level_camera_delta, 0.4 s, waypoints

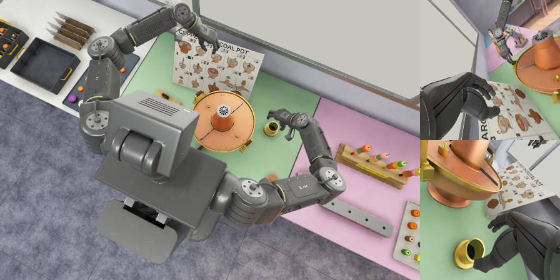R 305 1109 384, -2 100 -1, -65 -1 76, 66, tips 13 0 104, 20 78 105, 5 78 105, -8 34 55, -18 33 50. L -4 895 628, 9 100 -2, -97 9 24, 21, tips 13 -23 105, 20 -56 106, 5 -56 105, -9 -34 55, -18 -33 50. Base. Camera 1228, 0 96 26, 100 0 0

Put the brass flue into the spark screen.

R503561500500503499501t500499500i500500501r500500500l500501500 L500500500500500500501t500501500i500500500m500500500r500500499l500500500 B500500500
